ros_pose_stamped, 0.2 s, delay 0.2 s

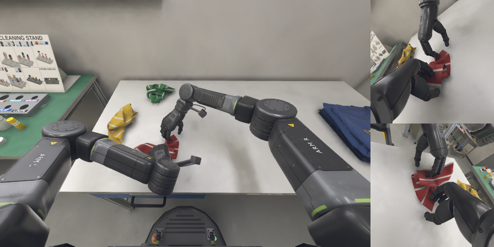R 471 53 822, 0 0 -100, -61 79 0, 40, tips 15 19 124, 21 74 125, 4 74 126, -12 75 122, -27 76 109. L 344 85 824, 13 4 -99, -93 -34 -14, 40, tips 15 -19 124, 21 -74 125, 4 -74 125, -13 -75 121, -27 -77 109. Base. Head 0 47. Camera 99 1 1360, 64 0 -77, 0 -100 0
right_pose: {position: {x: 0.4706, y: 0.0526, z: 0.8224}, orientation: {x: -0.325, y: 0.946, z: -0.002, w: 0.000}}
right_gripper: {position: 0.0396}
right_thumb: {thumb_x: 0.0151, thumb_y: 0.0194, thumb_z: 0.1244}
right_index: {index_x: 0.0209, index_y: 0.0740, index_z: 0.1253}
right_middle: {middle_x: 0.0042, middle_y: 0.0740, middle_z: 0.1255}
right_ring: {ring_x: -0.0124, ring_y: 0.0748, ring_z: 0.1216}
right_little: {little_x: -0.0272, little_y: 0.0763, little_z: 0.1090}
left_pose: {position: {x: 0.3437, y: 0.0846, z: 0.8244}, orientation: {x: -0.817, y: 0.572, z: -0.042, w: 0.054}}
left_gripper: {position: 0.0397}
left_thumb: {thumb_x: 0.0151, thumb_y: -0.0194, thumb_z: 0.1244}
left_index: {index_x: 0.0207, index_y: -0.0743, index_z: 0.1250}
left_middle: {middle_x: 0.0041, middle_y: -0.0740, middle_z: 0.1251}
left_ring: {ring_x: -0.0125, ring_y: -0.0749, ring_z: 0.1213}
left_little: {little_x: -0.0275, little_y: -0.0768, little_z: 0.1093}
base: {forward: 0.0000, left: 0.0000, turn_left: 0.000}
head: {pan: 0.000, tilt: 0.821}

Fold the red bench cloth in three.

right_pose: {position: {x: 0.4705, y: 0.0529, z: 0.8090}, orientation: {x: -0.325, y: 0.946, z: -0.003, w: 0.001}}
right_thumb: {thumb_x: 0.0150, thumb_y: 0.0189, thumb_z: 0.1241}
right_index: {index_x: 0.0209, index_y: 0.0746, index_z: 0.1251}
right_middle: {middle_x: 0.0043, middle_y: 0.0742, middle_z: 0.1247}
right_ring: {ring_x: -0.0122, ring_y: 0.0751, ring_z: 0.1215}
right_little: {little_x: -0.0276, little_y: 0.0756, little_z: 0.1096}
left_pose: {position: {x: 0.3408, y: 0.0839, z: 0.8134}, orientation: {x: -0.817, y: 0.572, z: -0.042, w: 0.054}}
left_gripper: {position: 0.0396}
left_thumb: {thumb_x: 0.0148, thumb_y: -0.0189, thumb_z: 0.1245}
left_index: {index_x: 0.0206, index_y: -0.0742, index_z: 0.1250}
left_middle: {middle_x: 0.0039, middle_y: -0.0746, middle_z: 0.1252}
left_little: {little_x: -0.0275, little_y: -0.0762, little_z: 0.1095}
base: {forward: 0.0000, left: -0.0001, turn_left: 0.000}
